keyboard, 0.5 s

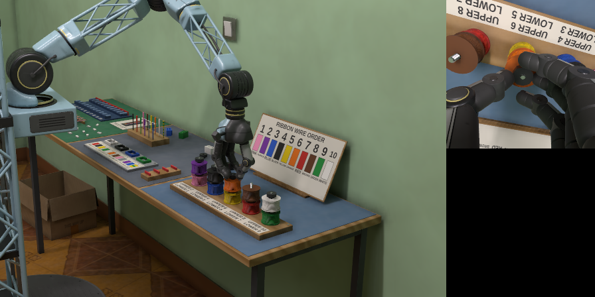R 43 702 1943, 0 100 0, -74 0 67, 24, tips 0 -21 175, 30 5 172, 0 26 179, -30 5 172. Base. Camera 821, 0 31 95, 100 -1 0

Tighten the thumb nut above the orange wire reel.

> a1 r2 w1 q1 z14 thumb 0 -10 0 index 0 15 3 middle 0 8 0 ring 0 15 3
